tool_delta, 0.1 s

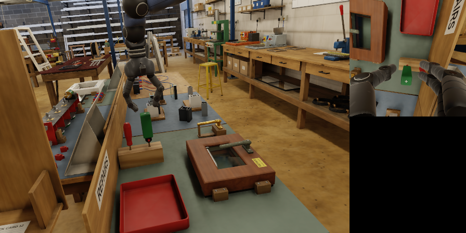R -139 271 896, 1 100 -1, -97 1 -24, 56, tips 0 -40 177, 15 39 178, -15 39 178. Base. Camera 494, -3 35 94, 100 9 0

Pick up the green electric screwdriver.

R458503515499499509501t500500500i500500500m500500500 B500500500
